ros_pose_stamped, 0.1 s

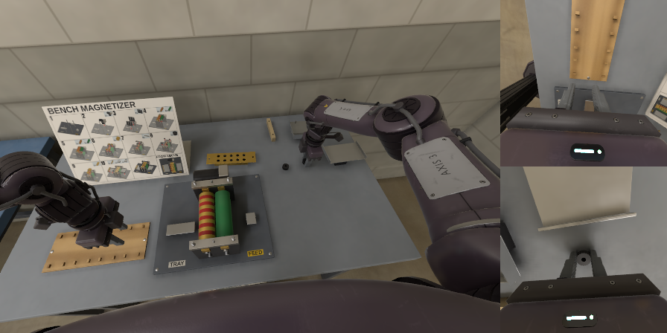R 615 -302 834, 0 0 -100, -100 2 0, 26. L 349 328 943, 0 0 -100, 100 2 0, 33. Base. Camera 129 -8 1511, 58 -7 -81, -12 -99 0
right_pose: {position: {x: 0.6151, y: -0.3018, z: 0.8345}, orientation: {x: -0.701, y: 0.713, z: 0.000, w: 0.001}}
right_gripper: {position: 0.0257}
left_pose: {position: {x: 0.3495, y: 0.3277, z: 0.9426}, orientation: {x: 0.700, y: 0.714, z: 0.000, w: 0.001}}
left_gripper: {position: 0.0327}
base: {forward: 0.0000, left: 0.0000, turn_left: 0.000}

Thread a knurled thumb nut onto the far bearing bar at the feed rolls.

right_pose: {position: {x: 0.6131, y: -0.2998, z: 0.8565}, orientation: {x: -0.704, y: 0.710, z: 0.001, w: 0.001}}
right_gripper: {position: 0.0228}
left_pose: {position: {x: 0.3495, y: 0.3278, z: 0.9425}, orientation: {x: 0.700, y: 0.714, z: 0.000, w: 0.001}}
base: {forward: 0.0002, left: -0.0002, turn_left: 0.000}
